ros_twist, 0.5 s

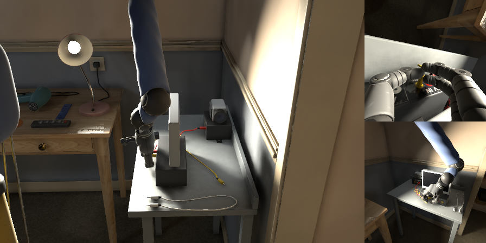R -129 -712 38, 34 -39 -86, 68 -53 51, 0, tips 0 -16 159, 15 1 159, -15 6 162. Base. Camera -954 125 787, 55 -70 -46, -79 -62 0

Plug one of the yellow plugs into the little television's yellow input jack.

twist: {linear: {x: -0.005, y: -0.006, z: 0.002}, angular: {x: -0.11, y: -0.10, z: 0.01}}
gripper: {position: 0.000}
thumb: {thumb_x: 0.000, thumb_y: -0.002, thumb_z: 0.000}
index: {index_x: 0.000, index_y: 0.001, index_z: 0.001}
middle: {middle_x: 0.000, middle_y: 0.002, middle_z: 0.000}
cmd_vel: {linear: {x: 0.000, y: 0.000}, angular: {z: -0.003}}
